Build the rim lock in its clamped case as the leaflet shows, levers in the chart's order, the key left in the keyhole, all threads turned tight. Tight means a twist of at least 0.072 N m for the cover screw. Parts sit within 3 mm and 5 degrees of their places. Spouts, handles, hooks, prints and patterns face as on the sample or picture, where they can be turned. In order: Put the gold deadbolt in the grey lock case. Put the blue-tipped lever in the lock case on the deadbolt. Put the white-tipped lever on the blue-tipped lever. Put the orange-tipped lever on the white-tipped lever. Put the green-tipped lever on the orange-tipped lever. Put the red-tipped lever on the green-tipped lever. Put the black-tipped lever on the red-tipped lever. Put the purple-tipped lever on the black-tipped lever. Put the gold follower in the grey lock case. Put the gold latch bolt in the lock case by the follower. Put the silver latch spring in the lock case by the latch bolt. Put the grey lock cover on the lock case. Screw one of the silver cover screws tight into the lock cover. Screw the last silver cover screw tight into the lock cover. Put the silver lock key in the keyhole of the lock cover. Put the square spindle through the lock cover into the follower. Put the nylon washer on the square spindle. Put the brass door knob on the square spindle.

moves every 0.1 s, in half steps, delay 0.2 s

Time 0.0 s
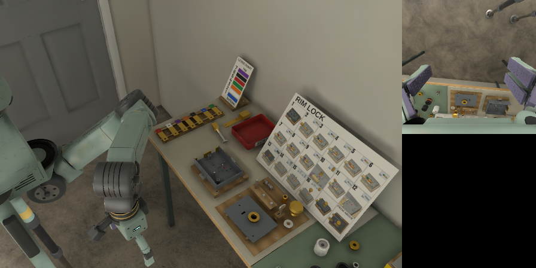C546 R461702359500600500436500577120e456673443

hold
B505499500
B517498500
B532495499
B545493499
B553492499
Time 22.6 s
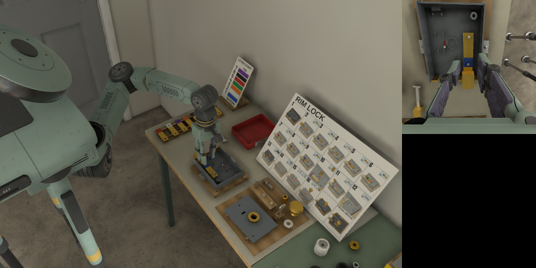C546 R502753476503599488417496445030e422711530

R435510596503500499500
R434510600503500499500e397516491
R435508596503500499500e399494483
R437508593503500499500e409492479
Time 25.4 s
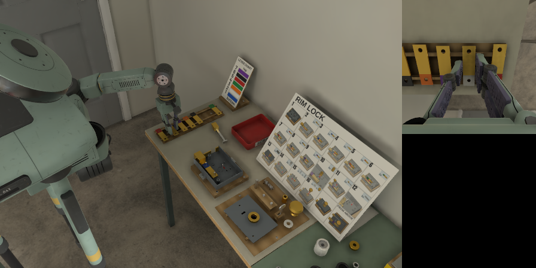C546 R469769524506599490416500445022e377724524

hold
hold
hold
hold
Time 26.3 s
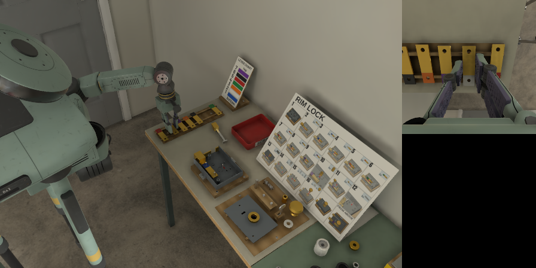C546 R470764523506599491416500445021e377721524

R539476445497500501500
R552484424
R558486414499500502500
R563486407499500502500
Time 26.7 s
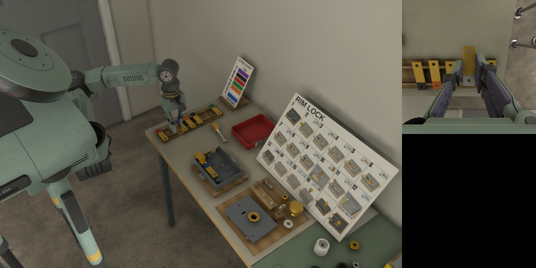C546 R478758512506599490416499445021e386716527

R563488407497500501500
R565488404497500503500
R564486405
R561486411497500501500
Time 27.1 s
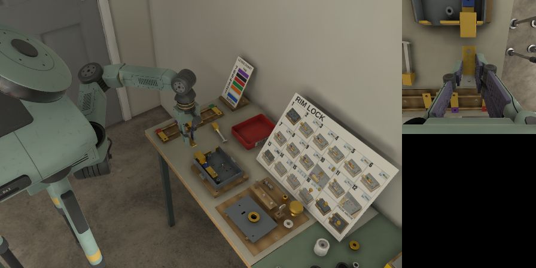C546 R491755491503599489416497445021e406709530

R553490420
R547494431497500501500
R539500443
R527516462
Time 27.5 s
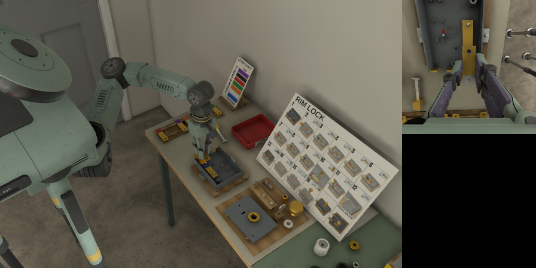C546 R504753473502599488416495445021e427704528

R516528477
R507526490
R503518499
R499510502
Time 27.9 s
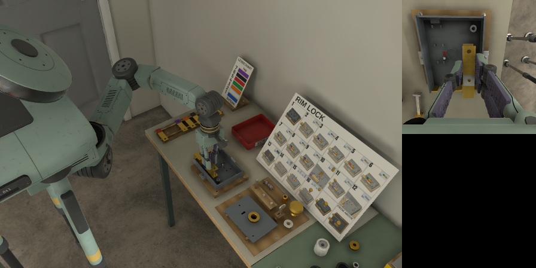C546 R508757467502599488416495445021e434705527

hold
hold
hold
R500500500498498499500
R500504500
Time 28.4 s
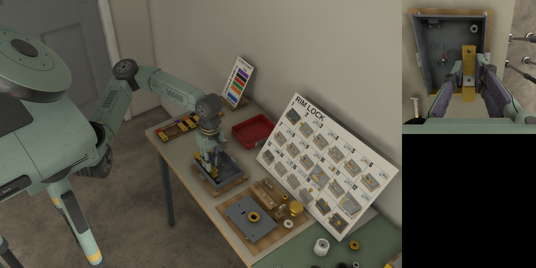C546 R508759467502599488416495445021e433706527

R499508502
R500510500
R500510500
R500508500
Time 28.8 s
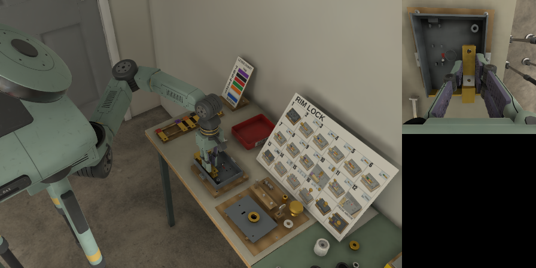C546 R508760467502599487417495445021e433707528

R500508500
R500510500
R500510500
R500508500
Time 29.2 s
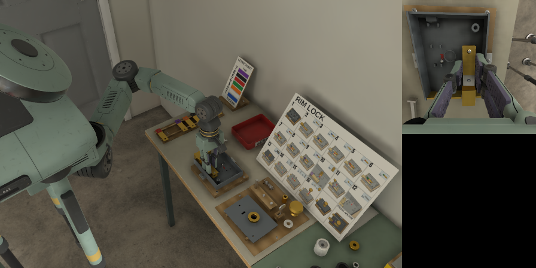C546 R508762467502599487417495445021e433708528

R500508500
R500508500
R500506500500500500510
R500502500500500500504
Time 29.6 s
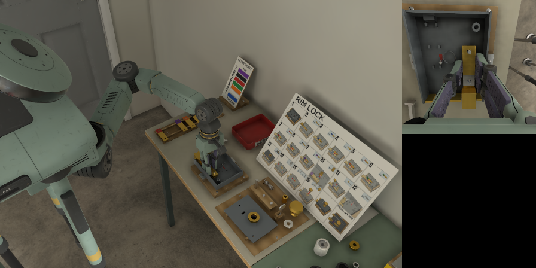C546 R508764467502599487417495445021e433709528

hold
hold
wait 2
R500490500
R499478502
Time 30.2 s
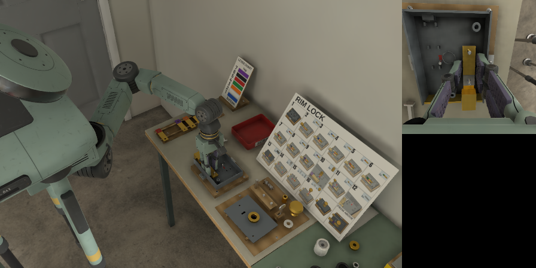C546 R508764467502599487417495445025e433709528

R498458506
R495446511500500500505e492484499
R490458535
R482478562
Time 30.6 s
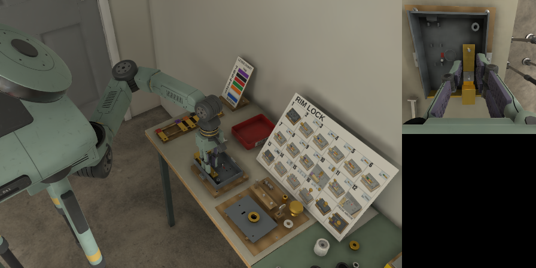C546 R507757468503599487417495445025e432706528

R474492587501500498500
R470504598
R468508606503500499500
R465510613503500499500
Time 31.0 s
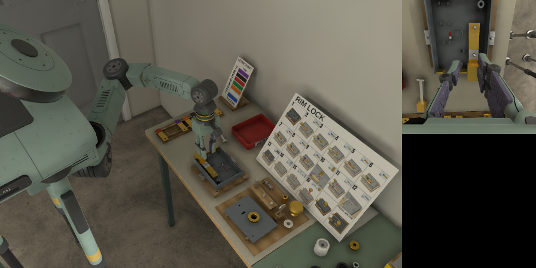C546 R503753483503599487417496445030e418708530

R464508615503500499500
R465508613503500497500
R465508609
R467510603503500499500
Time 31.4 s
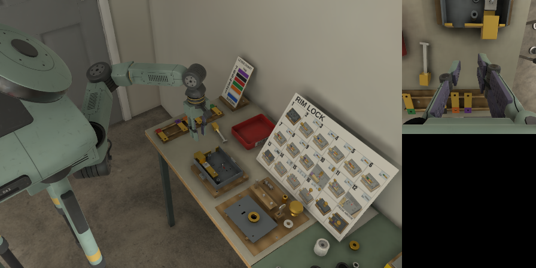C546 R495755508505599488417498445030e403712530

R473512589503500499500
R477516575
R485524550
R493534527503500499500
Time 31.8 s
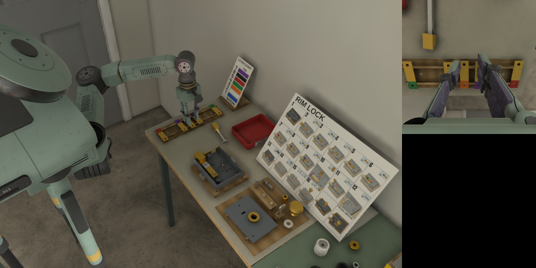C546 R488757529506599489417499445030e396715529

R498530510
R499518502
R502508501
hold
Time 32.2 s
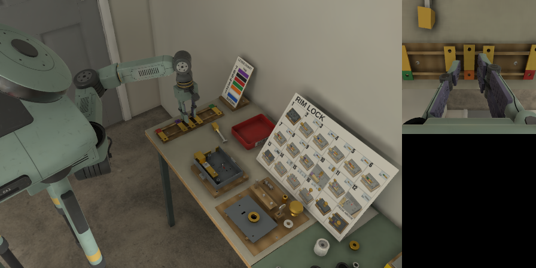C546 R487763535506599490416500445030e394718529

hold
hold
R498506499500500500495
R498512499
R497518501
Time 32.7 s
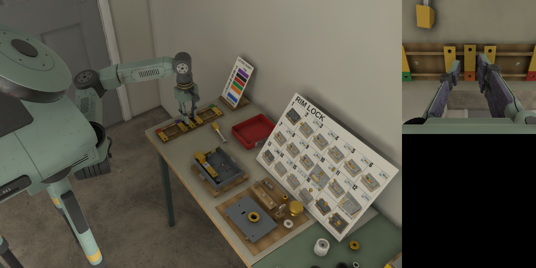C546 R487764535506599490417500445030e394719529

R497520501
R497516501
R499510502
hold
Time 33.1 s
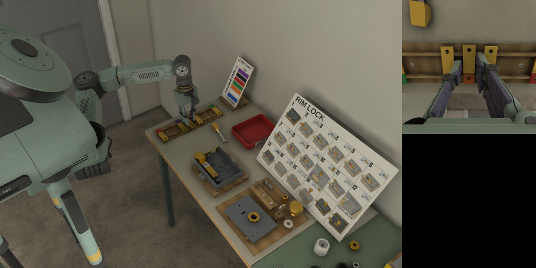C546 R486768535506599490417500445025e393721529

hold
R501500498502500501487
hold
R500500500500500500500
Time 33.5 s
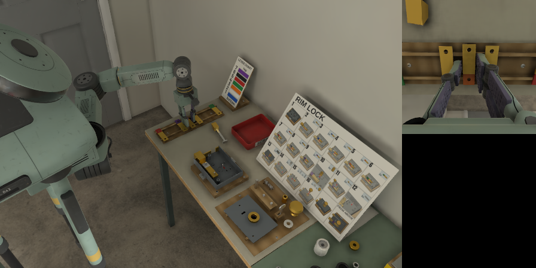C546 R486769535506599490417500445025e393721529

hold
hold
hold
hold
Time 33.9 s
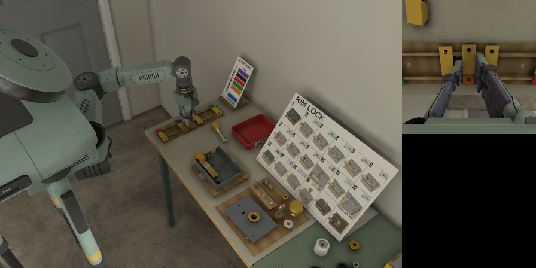C546 R486769535506599491417500445021e393721529

hold
R500492500
R501480498
R502462490
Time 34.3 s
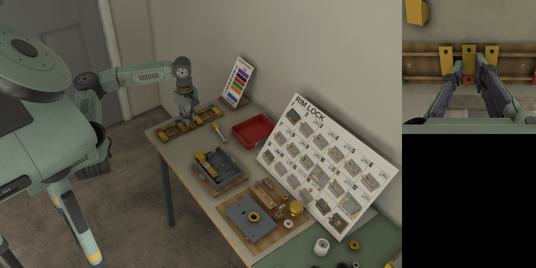C546 R486769535506599491417500445021e393720529

R507450479
R514458456
R520476432
R527484410
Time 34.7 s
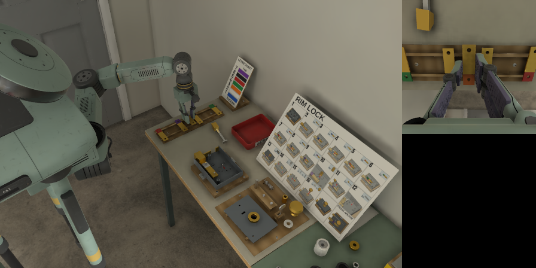C546 R487760532506599491417500445021e395716529

R532486398
R536486389
R533486390
R534488388497500501500
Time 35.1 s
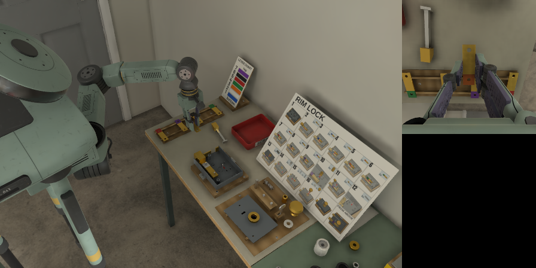C546 R494757511506599491417500445021e403712530

R533488390
R533488397
R530488404e570484493
R527494416e567490491
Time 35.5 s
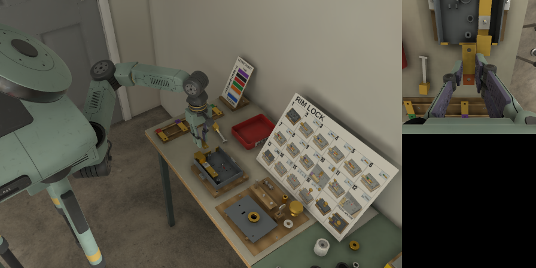C546 R501754487505599491417500445021e418706530

R521502431
R513516453
R508528475
R505528489
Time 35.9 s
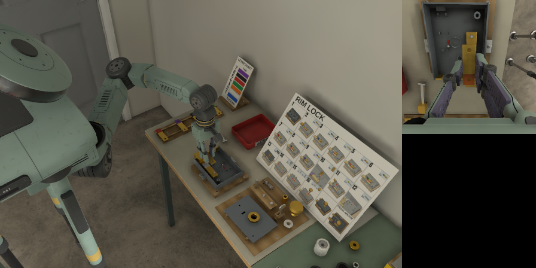C546 R506753470506599491417500445021e431704528

R502518496
R500508500
hold
hold
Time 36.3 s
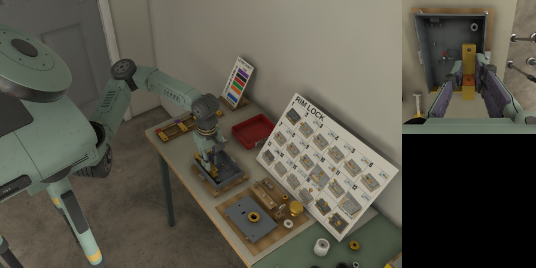C546 R507758467506599490417500445021e432706528

R500502500
R500504500
R500506500
R500508500
R500510500
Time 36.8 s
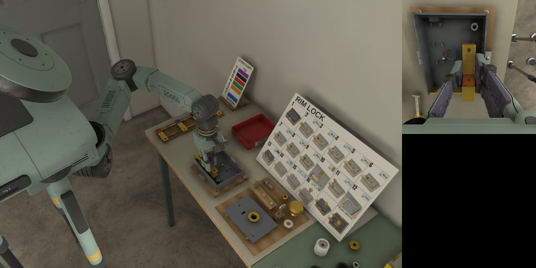C546 R507759468506599490417500445021e432707528

R500510500
R500510500
R500510500
R500510500
